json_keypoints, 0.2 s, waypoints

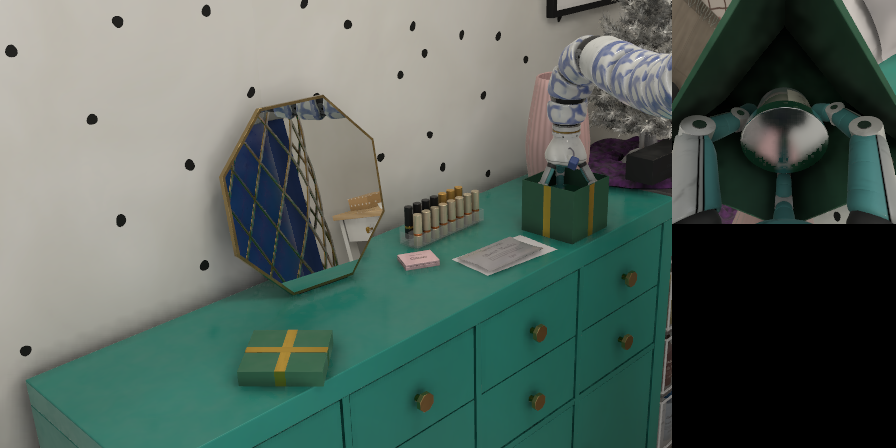R 325 -862 63, 0 0 -100, 87 -50 0, 68, tips 0 -41 146, 36 22 146, -37 21 146. Camera 683 1019 759, 8 -93 -36, -100 -6 -7
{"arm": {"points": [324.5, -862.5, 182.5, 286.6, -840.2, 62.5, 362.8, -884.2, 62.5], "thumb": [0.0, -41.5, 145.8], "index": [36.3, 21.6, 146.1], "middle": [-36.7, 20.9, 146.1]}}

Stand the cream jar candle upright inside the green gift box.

{"arm": {"points": [324.9, -861.6, 170.5, 293.2, -842.9, 50.5, 356.8, -879.8, 50.5], "thumb": [0.0, -15.9, 138.3], "index": [4.4, 2.4, 132.1], "middle": [-4.6, 0.6, 132.1]}}
